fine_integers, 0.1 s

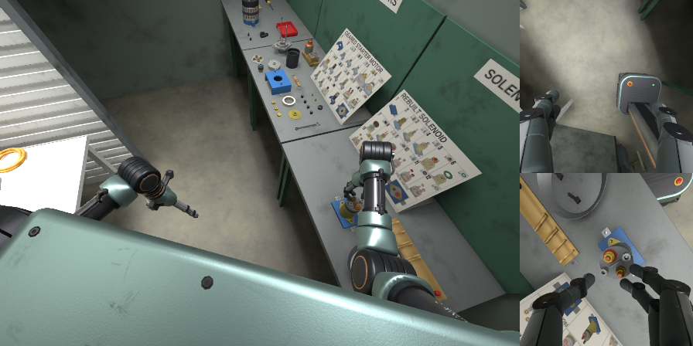R 514 -262 948, -7 -24 -97, 8 97 -24, 42, tips 0 -25 146, 12 41 148, -12 27 149. L 293 359 979, 0 0 -100, 0 -100 0, 126, tips 0 75 145, 12 -74 147, -12 -74 147. Base. Camera 118 17 1660, 49 12 -86, 25 -97 0
51440,-26215,94780,-1391,-30600,3737,4169,0,-2489,14592,1151,4066,14807,-1151,2715,14910,29334,35902,97945,-31401,-28,-16,12610,0,7514,14545,1152,-7408,14653,-1152,-7408,14653,0,0,0

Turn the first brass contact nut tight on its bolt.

51533,-25289,95211,-1421,-30580,3770,3431,0,-2491,14610,1151,2666,14707,-1151,2377,14733,29307,35969,97912,-31399,-31,-28,12610,0,7515,14544,1152,-7410,14652,-1151,-7410,14652,-13,-6,-4
